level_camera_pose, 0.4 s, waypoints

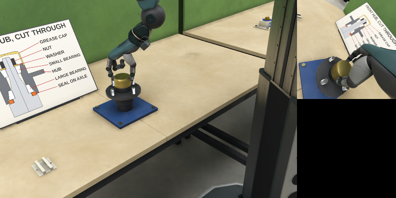R -112 463 959, 0 100 0, -98 0 22, 33, tips 14 14 124, 16 79 125, 7 45 63. Base. Camera 599, -2 50 87, 100 5 0
R472616490500600500402500522033t500500500i500500500m500500500 B500500500

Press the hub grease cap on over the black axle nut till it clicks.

R472619490500600500402500522017t506547483i506453481
